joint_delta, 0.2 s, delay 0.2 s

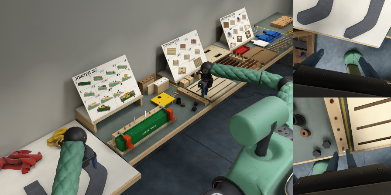R joints 82 74 -84 93 88 -88 19, 747 -628 81, 0 0 -100, 0 -100 0, 24. L joints 103 77 -86 121 101 -103 45, 599 448 274, 0 0 -100, 0 -100 0, 110. Torso joints 630. Base. Camera -220 821 1264, 60 -56 -58, -69 -72 -3

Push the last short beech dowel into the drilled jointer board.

R498502501498499500496500 B500500500
